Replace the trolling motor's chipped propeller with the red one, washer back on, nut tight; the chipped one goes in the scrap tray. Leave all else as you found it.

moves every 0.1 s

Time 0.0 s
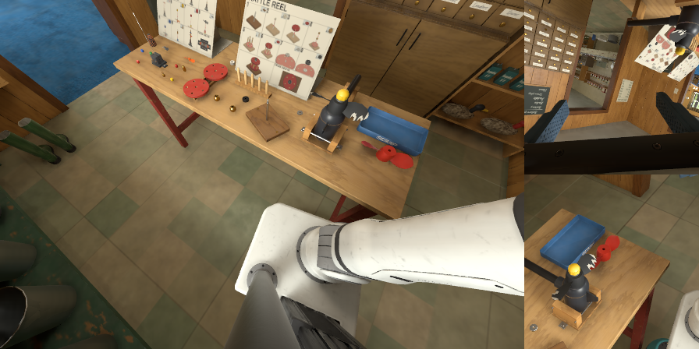C564 R634551288487523596409535480110e554512251

R500500500500500500460
R494503506497499499460
R484507517492498499460
R472512529487497498460
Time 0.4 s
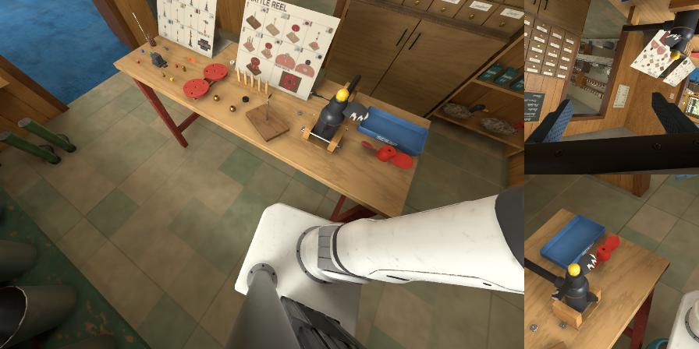C564 R629554293486530594409535475095e551512252

R464516538483496497460
R460518541480496496466
R459519542479496495500
R459519541479496495500
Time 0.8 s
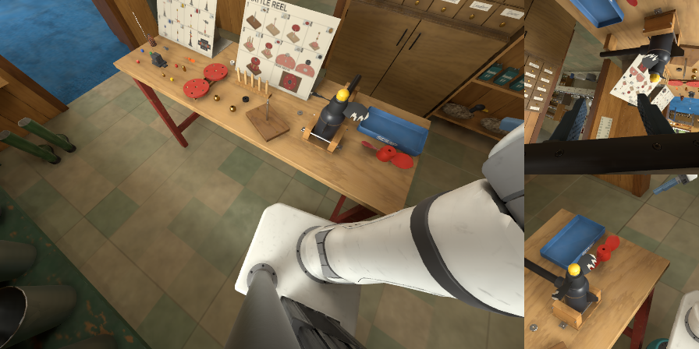C564 R615560309483553583413531463063e534513253

R463517538481496495500
R477510523489497497500
R492503508496499499500
hold
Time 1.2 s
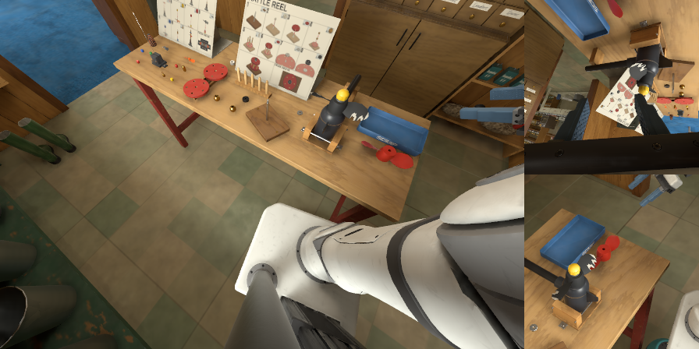C564 R605565319483568572416527454056e528514248

hold
R498500502500499499500
R491504509496494498500
R480508519491488497500
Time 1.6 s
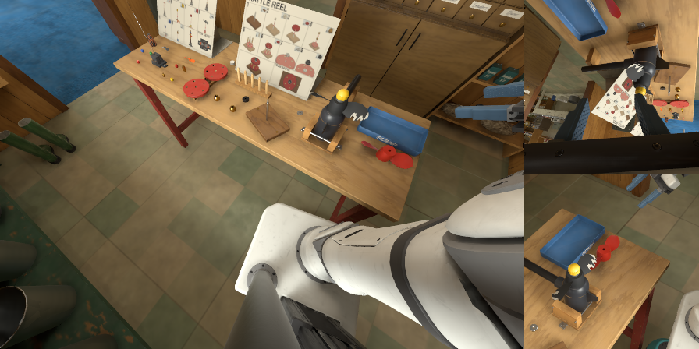C564 R602566322480571568419527448056e528514247

R470513529487481494500
R464515535485477491500
R461516537484475489500
R461516538484475489500
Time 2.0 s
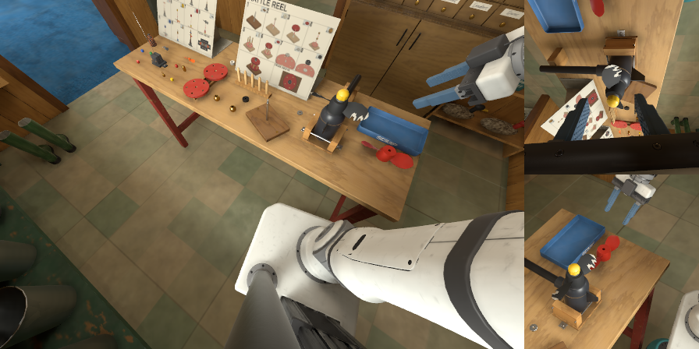C564 R587573336473587542444521420056e537513246

R462515538485475488500
R463515538487475486500
R464515539488475485500
R465515539489475485500
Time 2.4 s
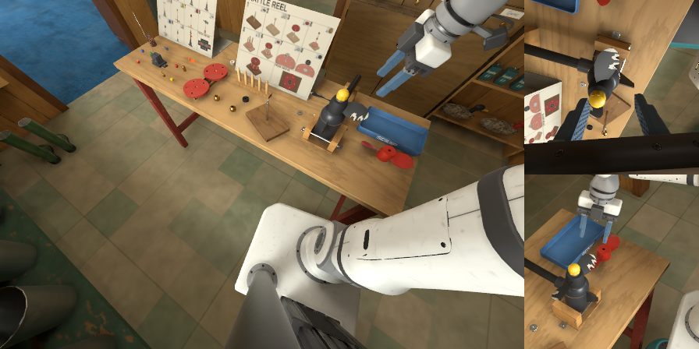C564 R572579352482597515480511403056e547512257

R467514538490476485500
R470512534492478486500
R478509526495484489500
R486506517497489493500
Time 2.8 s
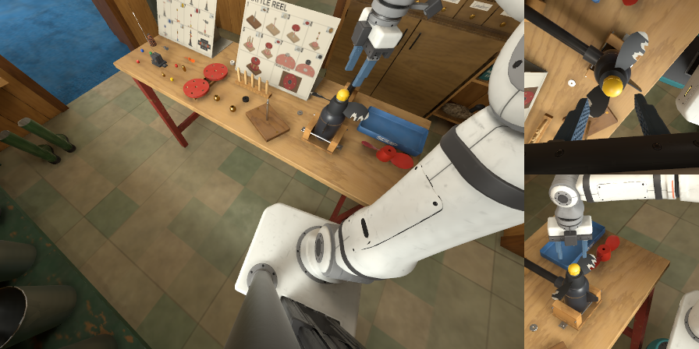C564 R561584365498600501509501400056e549514273

R493502508
R498500503500498499500
R500500500
hold
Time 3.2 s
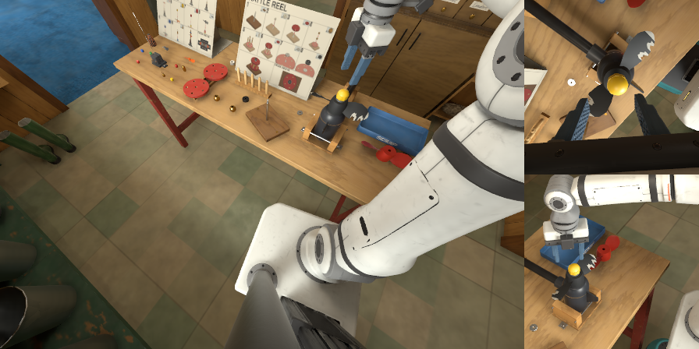C564 R560584367500600500513500401056e548515276

R500501499500500501492
R502510496
R504519493
R503524494
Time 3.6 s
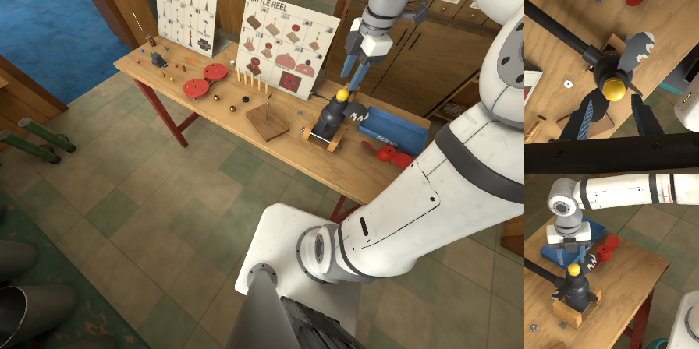C564 R561589365499600500513500401048e548514275

R502525496
R501523498
R500519499
R500511500
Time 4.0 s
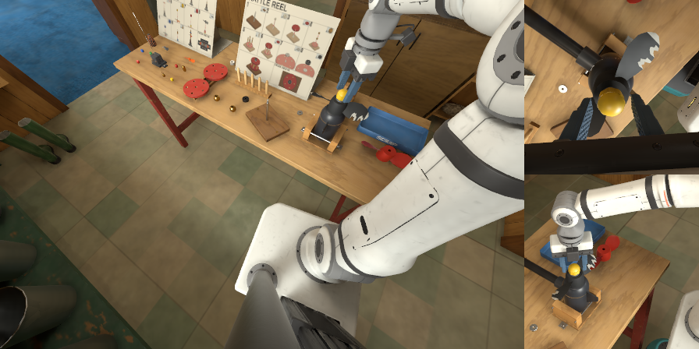C564 R561598364499600500513500401048e549515276

R500504500
hold
R500500500500500500460
R500500500500500500460
R500500500500500500460
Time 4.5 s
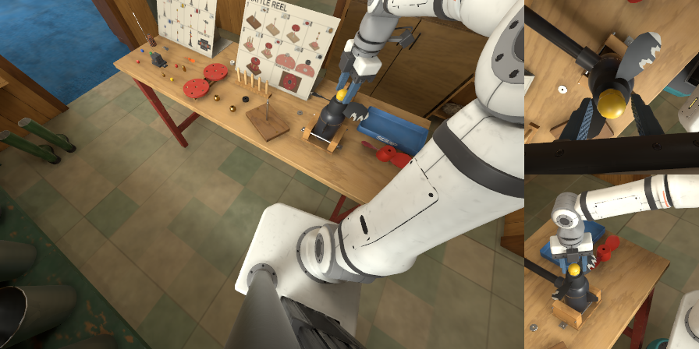C564 R561599364499600500513500401046e549515276

R500499500500500500460
R500499500500500500463
hold
hold
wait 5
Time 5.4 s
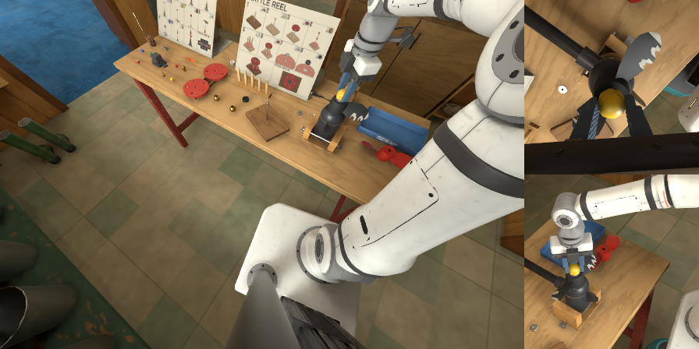C564 R561599364499600500513500401032e549515276

R500499500500477500500
R500499500500454500500
R500499500500442500500
R500499500500441500500
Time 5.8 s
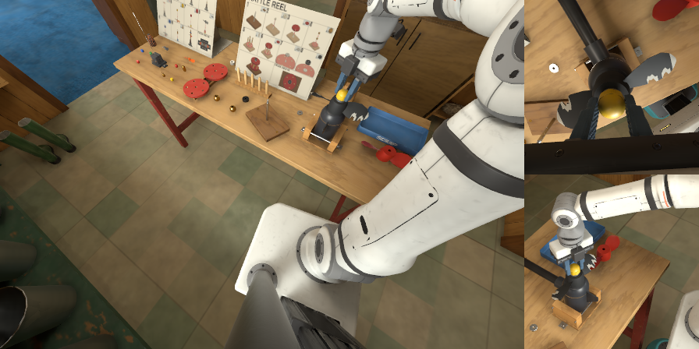C564 R561599364500600500561500421032e549515276

R500499500500442501500
R500498500500442501500
R500498500500442501500
R500498500500442501500
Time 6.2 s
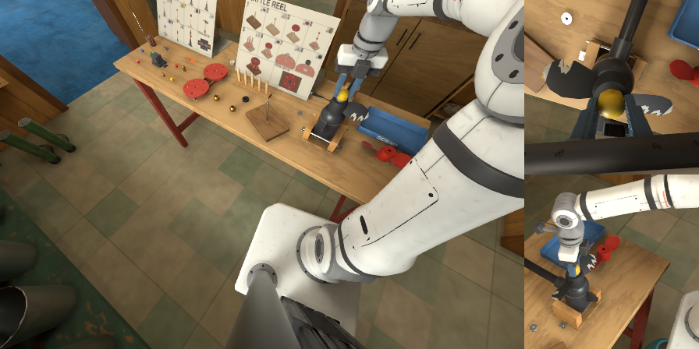C564 R561599364500600500600500493032e549515276

R500498500500442501500
R500498500500442501500
R500498500500442501500
R500498500499442501500
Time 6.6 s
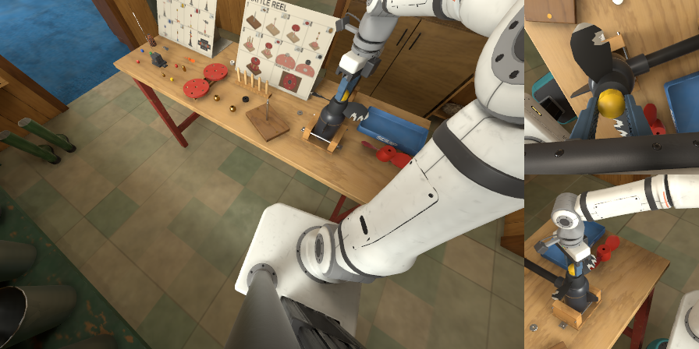C564 R561599364501600500572499570032e549515276

R500498500499442501500
R500498500499442501500
R500499500499442501500
R500499500499442501500
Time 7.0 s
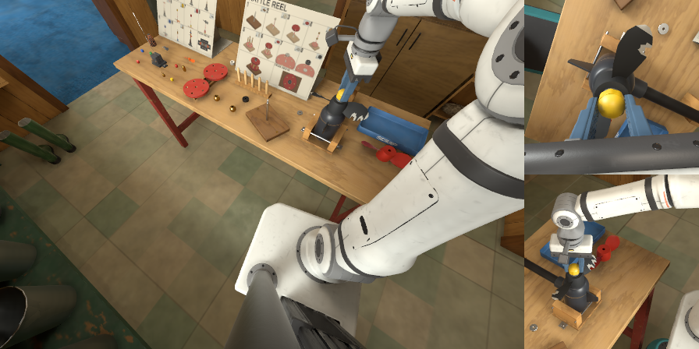C564 R561599364501600500495500600032e548515276

R500499499499442501500
R500498499499442501500
R500498499499442501500
R500498499499446500500
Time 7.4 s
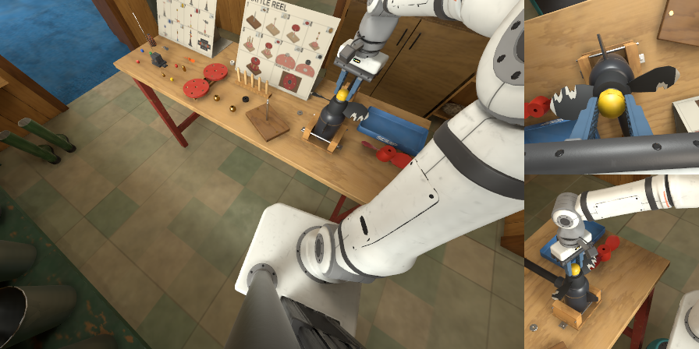C564 R561599364500600500422500563032e549515276

R500499499500465500500
hold
hold
hold
R500499499499500500512
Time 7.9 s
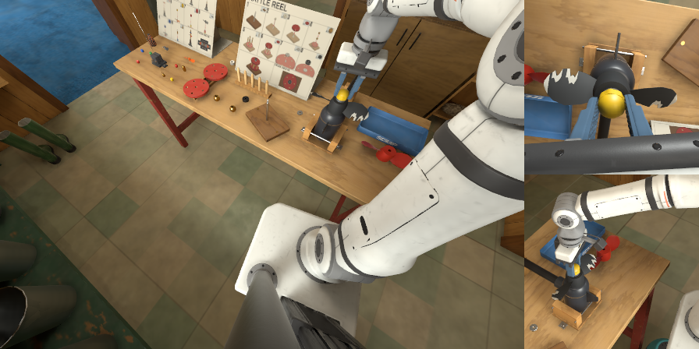C564 R561599364500600501407500536032e549515276

hold
R500499499500500500500
hold
hold
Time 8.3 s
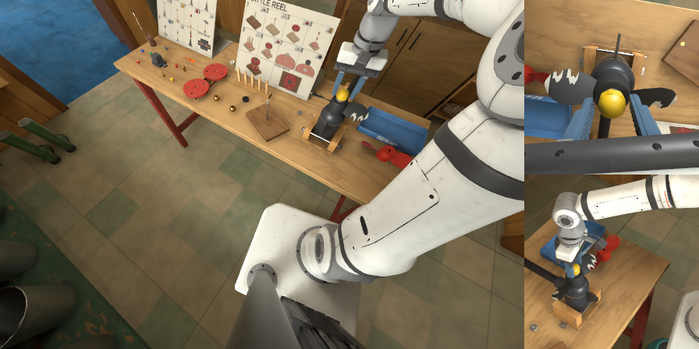C564 R561598364500600501407500536044e549515276

hold
R500499500500513500500
R500499500500537500500
R500500500500555500500
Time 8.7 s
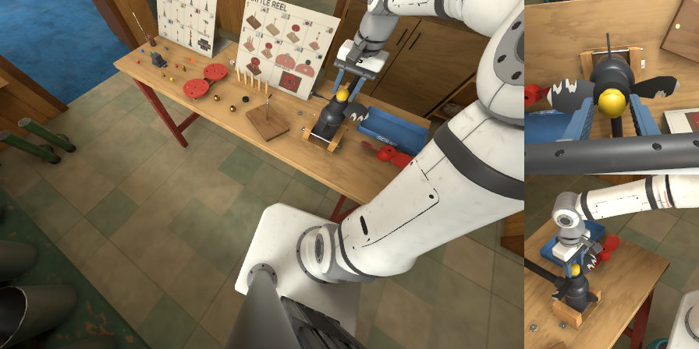C564 R561598364500600500425500566044e549515276

R500500500500561499500
R500500500500562499500
R500500500500562500500
R500500500500562500500
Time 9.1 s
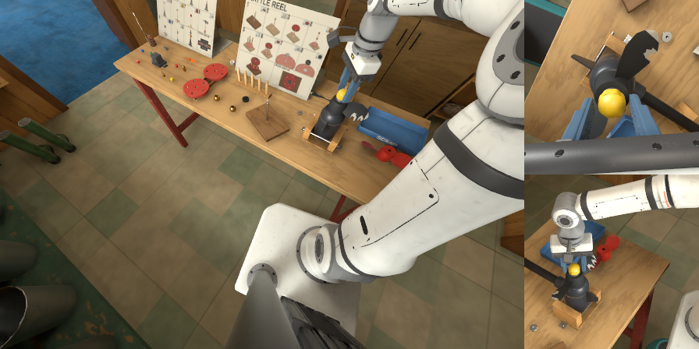C564 R561598364500600500493500600044e549515276

R500500500500561500500
R499500500500561499500
R500500500500562499500
R500499500500562500500
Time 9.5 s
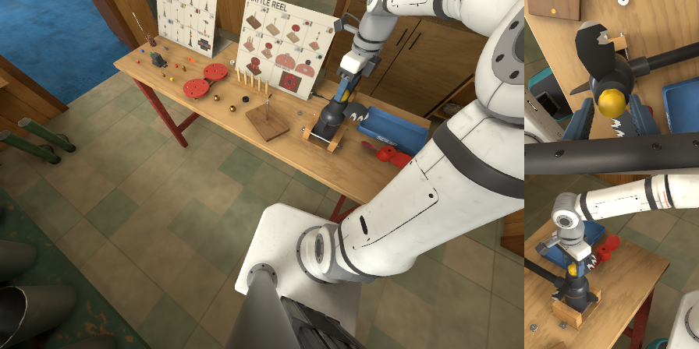C564 R561598364500600500581500559044e549515276

R500499500500561500500
R500500500500561500500
R500500500500562500500
R500500500500562500500
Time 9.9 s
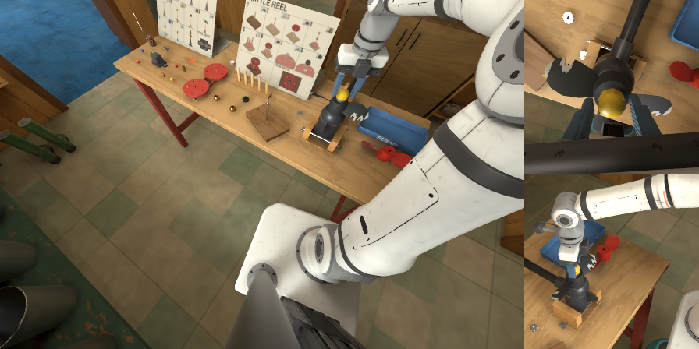C564 R561598364500600500599500485044e549515276

R500500500500562500500
R500500500500561499500
R500500500500561499500
R500499500500562500500
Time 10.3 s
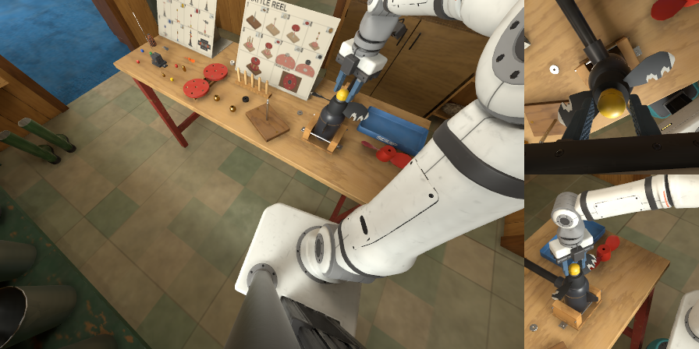C564 R561598364500600500540500408044e549515276

R500499500500562500500
R500500500500561500500
R500500500500561499500
R500500500500548499460
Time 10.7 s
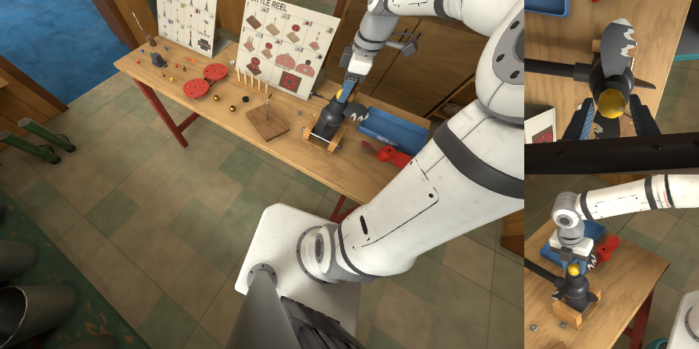C564 R561598364500600500455500411044e549515276

R500500500500525500460
R500500500500507500460
hold
hold
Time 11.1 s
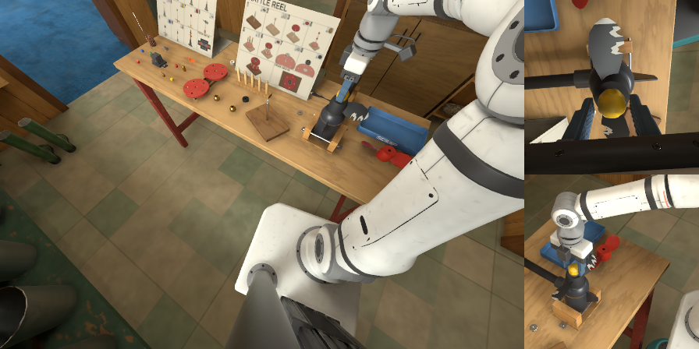C564 R561598364500600500444500417044e549515276

hold
R500500500500500500460
R500500500500500500466
hold
hold
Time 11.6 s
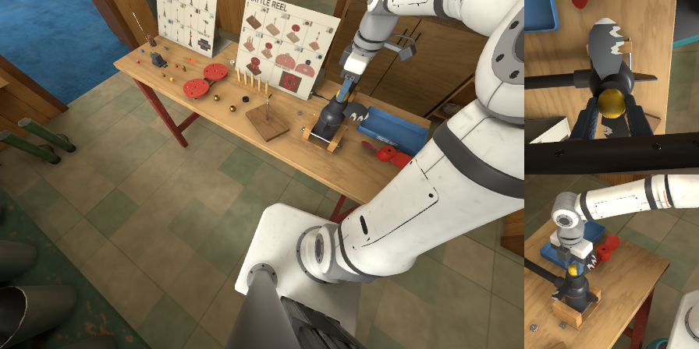C564 R561598364500600500444500417033e549515276

R500500500500487500500
R500500500500463501500
R500500500500445501500
R500500500500439501500
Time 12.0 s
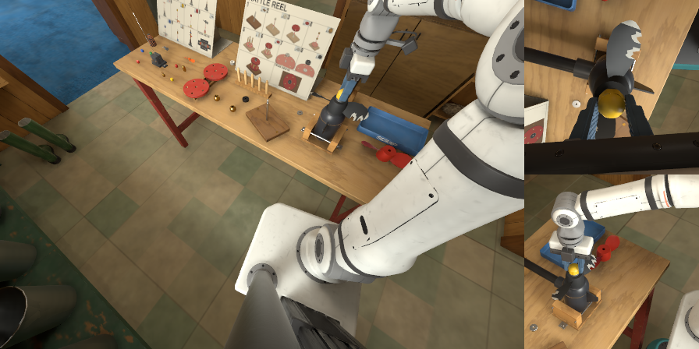C564 R561598364500600500486500401033e549515276

R500500500500438501500
R500500500500438501500
R500500500500438501500
R500500500500438501500
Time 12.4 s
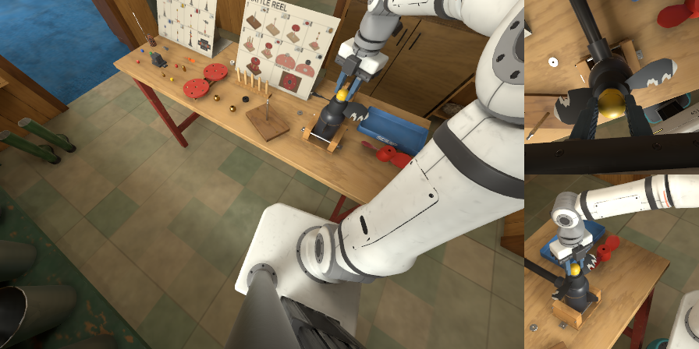C564 R561598364500600500561500420033e549515276

R500500500500438501500
R500500500500438501500
R500500499500438501500
R500499499500438501500
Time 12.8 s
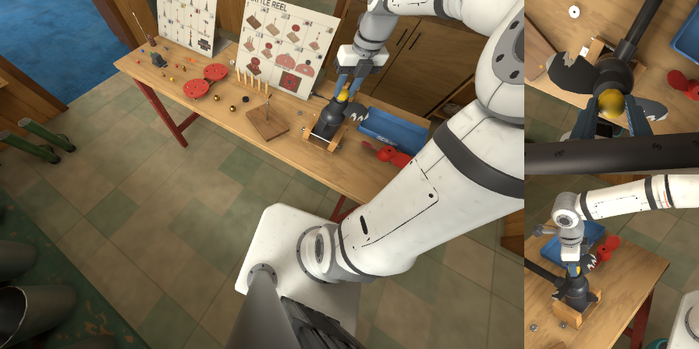C564 R561598364500600500600500509033e549515276

R500499499499439501500
R500499499499439501500
R500499499499438501500
R500499499499438501500
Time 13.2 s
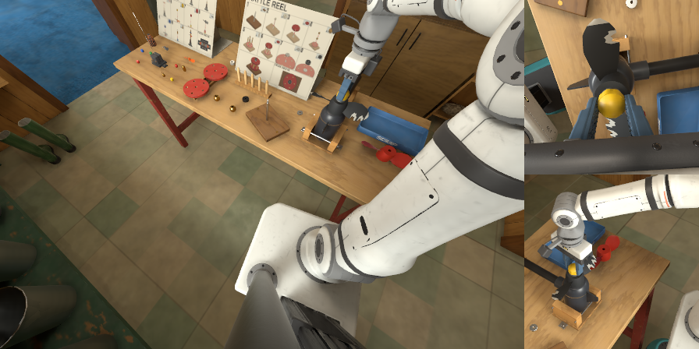C564 R561598364501600500555499584033e549515276

R500499499499438501500
R500499499499438501500
R500499499499438501500
R500499500499438500500
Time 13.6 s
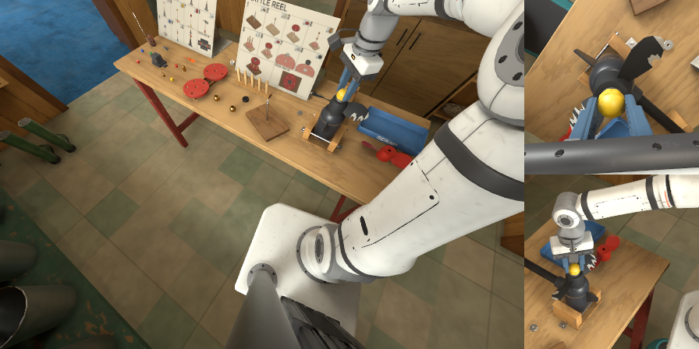C564 R561598364500600501479499598033e548514275

R500499500499438500500
R500499500499438500500
R500499500499452500500
R500500500499476500500
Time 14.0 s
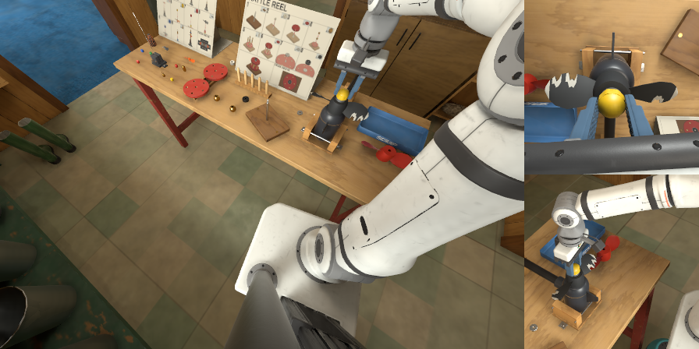C564 R561598364500600501409500541033e549515276

hold
hold
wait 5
R500501500500500499511
hold
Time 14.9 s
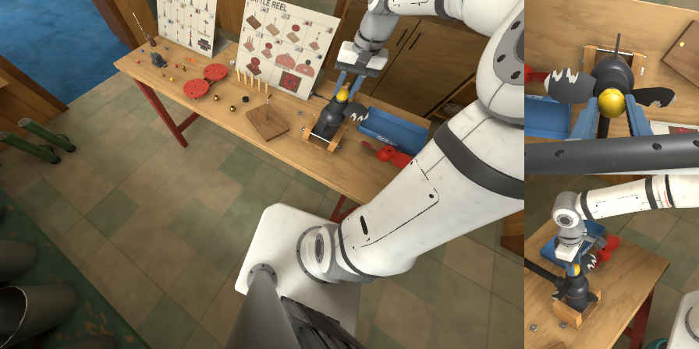C564 R561598364500600501407500536033e549515276

hold
hold
R500499499500513500500
R500499499500537500500
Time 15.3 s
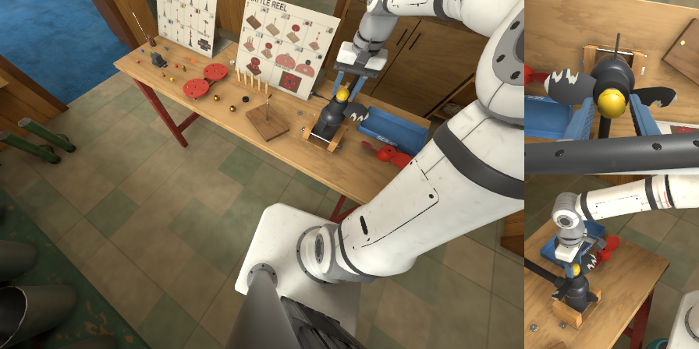C564 R561598364500600500409500542044e549515276

R500500500500555500500
R500500500500561500500
R500500500500561499500
R500499500500562499500
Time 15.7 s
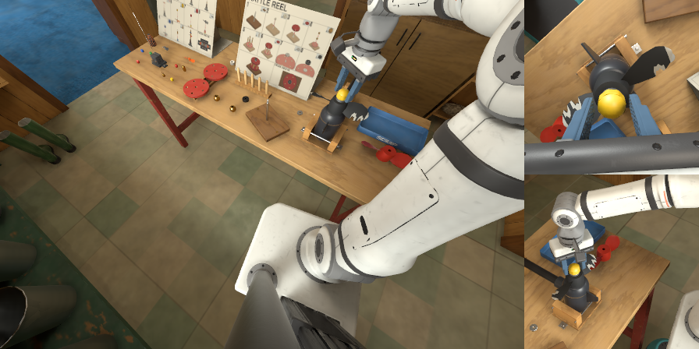C564 R561598364500600500470500595044e548515276

R500500500500562500500
R500500500500562500500
R500500500500562500500
R500500500500561499500
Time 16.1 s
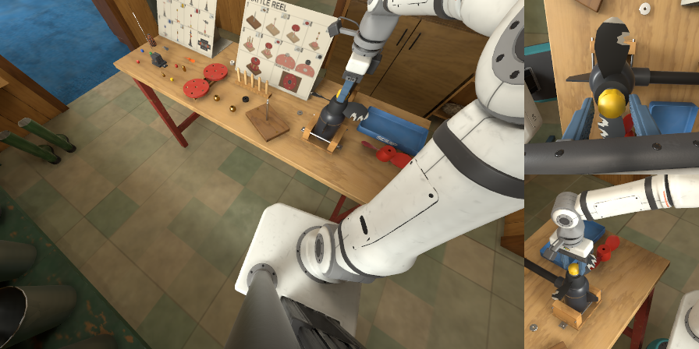C564 R561598364500600500556500583044e549515276

R500500500500561499500
R500500500500562500500
R500499500500562500500
R500499500500562500500
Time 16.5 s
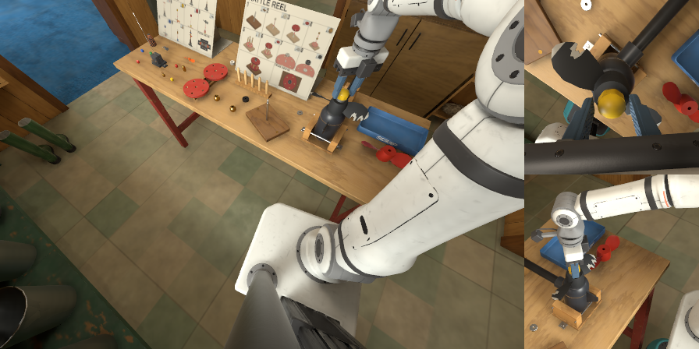C564 R561598364500600500600500507044e549515276

R499500500500562500500
R500500500500562500500
R500500500500561500500
R500500500500561499500
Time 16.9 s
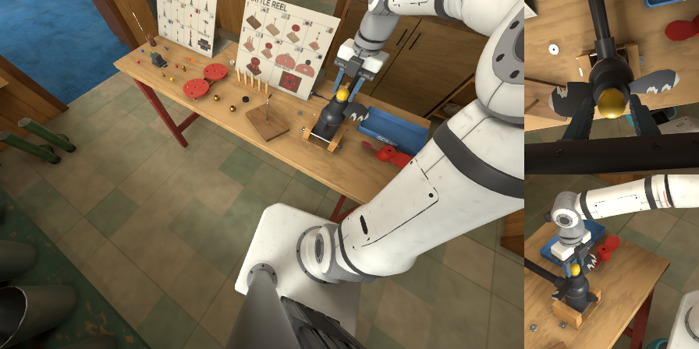C564 R561598364499600500568500427044e549515276

R500500500500562499500
R500500500500562500500
R500500500500562500500
R500500500500562499500
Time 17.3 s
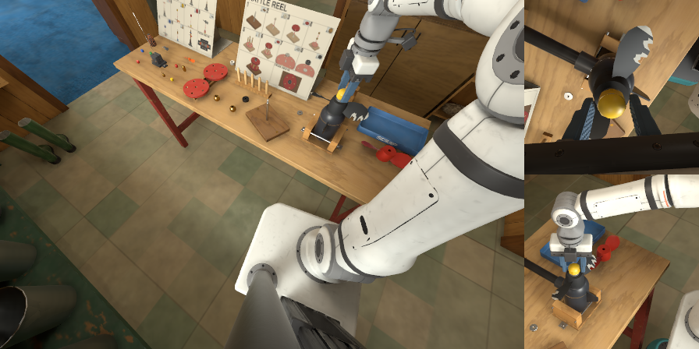C564 R561598364499600500485500401044e549515276

R500499500500548499460
R500499500500524500460
R500500500500507500460
R500500500500501500465
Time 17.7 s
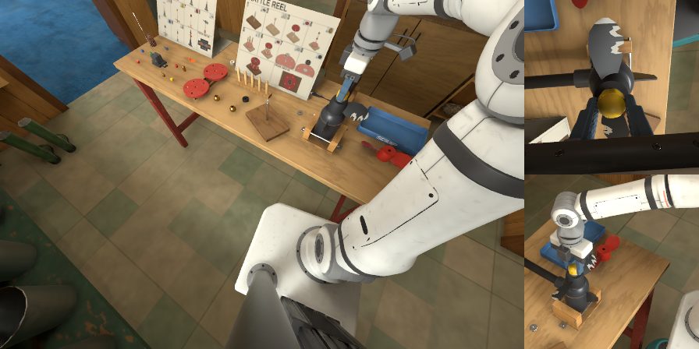C564 R561598364500600500444500417033e549515276

hold
hold
R500500500500486500500
R500500500500462500500
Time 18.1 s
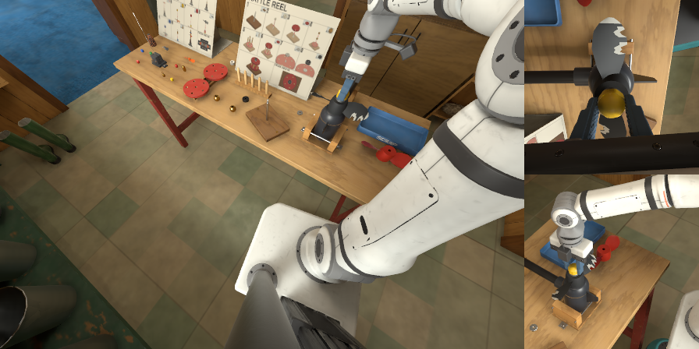C564 R561598364500600500450500414032e549515276

R500500500500445501500
R500500500500439501500
R500500500500438501500
R500500500500438501500
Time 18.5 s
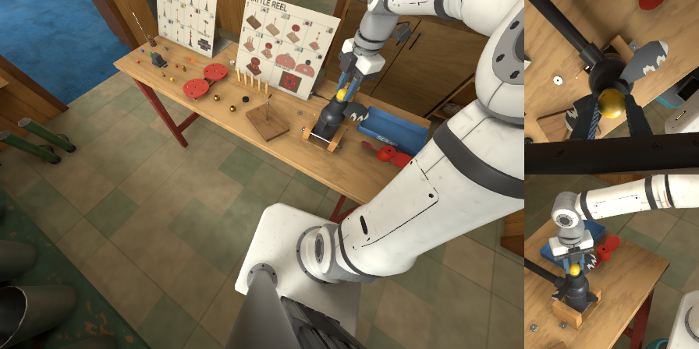C564 R561598364500600500541500409032e549515276

R500500500500438501500
R500500500500438501500
R500500500500438501500
R500500500500439501500
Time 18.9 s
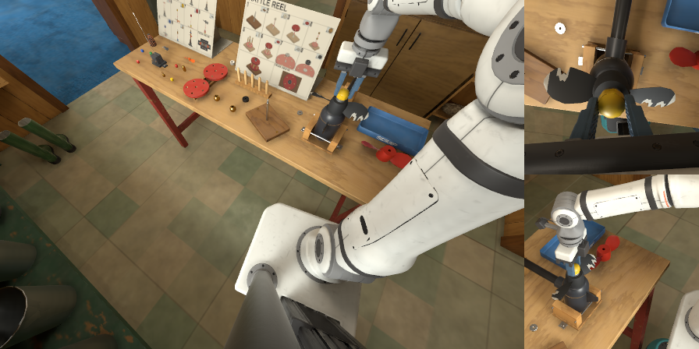C564 R561598364500600500597500476032e549515276

R500500500500439501500
R500500500500438501500
R500500500499438501500
R500500500499438501500
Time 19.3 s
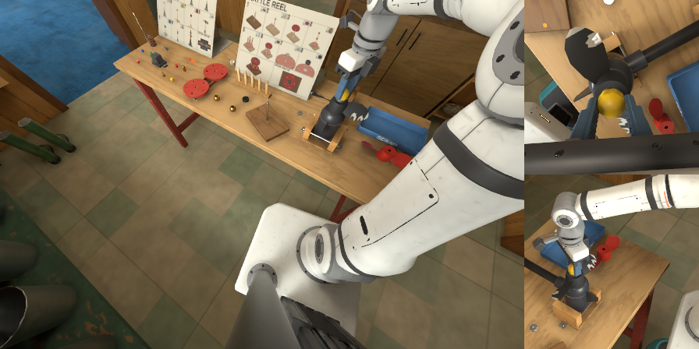C564 R561598364501600500580499561032e549515276

R500500500499438501500
R499500500499438501500
R499500500499438501500
R499500500499438501500
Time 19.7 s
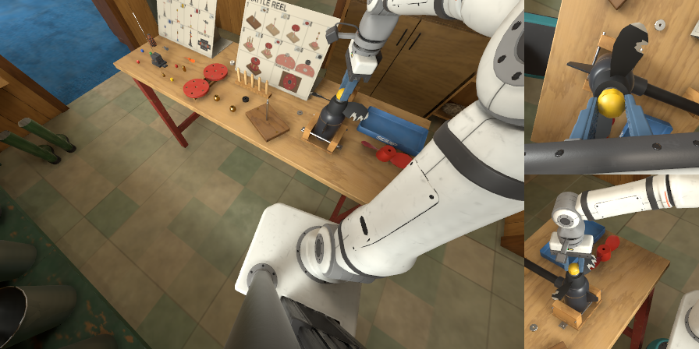C564 R561598364501600501502499600032e548515276

R499500500499438501500
R499500500499438501500
R499500500499438500500
R500500500499439500500
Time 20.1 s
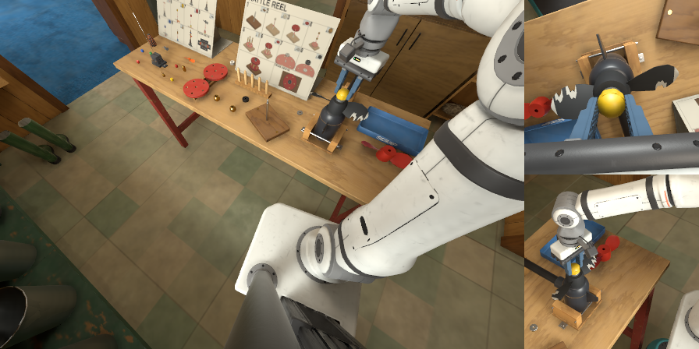C564 R561598365500600501423500563032e548515276

R500500500499452500500
R500500499499475500500
hold
hold
